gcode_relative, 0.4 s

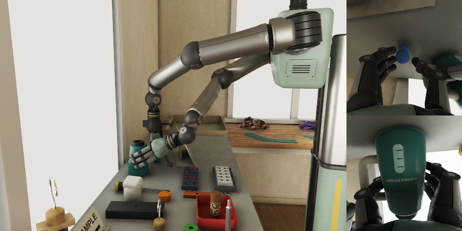R 665 200 71, 88 14 -45, -15 99 0, 72, tips 0 -47 145, 23 46 146, 0 43 147, -23 36 146. L 642 49 75, 1 -8 -100, -17 98 -8, 34, tips 0 26 145, 23 -26 147, 0 -25 147, -23 -25 147. Base. Camera 224 1163 436, 28 -95 -17, -96 -28 0

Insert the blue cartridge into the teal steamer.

T1 G91 G1 X0.0 Y0.0 Z0.0 A0.0 B0.0 C0.0 S57.5
T2 G91 G1 X-0.3 Y0.5 Z-0.4 A0.0 B0.0 C0.0 S3.7
T2 M100 (thumb) 0.0 -21.1 -9.0
T2 M100 (index) 0.0 11.9 -4.0
T2 M100 (middle) 0.0 11.5 -4.0
T2 M100 (ring) 0.0 11.4 -4.1
